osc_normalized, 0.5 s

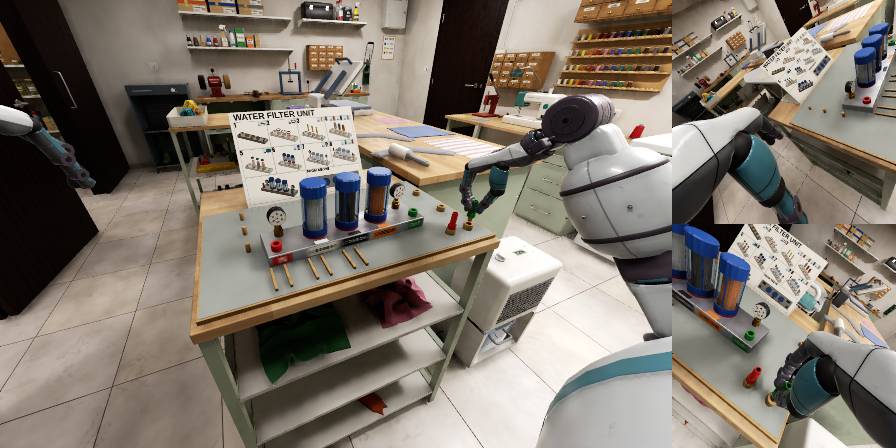R 450 -714 86, 0 1 -100, 98 -17 0, 2, tips 22 46 152, 33 68 155, 9 69 154. L 797 49 226, 0 -1 -100, -65 76 -1, 119, tips 21 14 152, 30 -130 154, 6 -130 154. Camera 246 -59 389, 64 -56 -52, -66 -75 0

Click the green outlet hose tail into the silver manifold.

[0.210, 0.174, 0.141, -0.006, 0.011, -0.470, 1.00, -0.005, -0.016, 0.007, 0.002, 0.004, 0.006, 0.002, 0.007, 0.004, 0.000, 0.001, 0.000, 0.000, 0.000, 0.000, -1.00, 0.000, 0.000, 0.000, 0.000, 0.000, 0.000, 0.000, 0.000, 0.000]
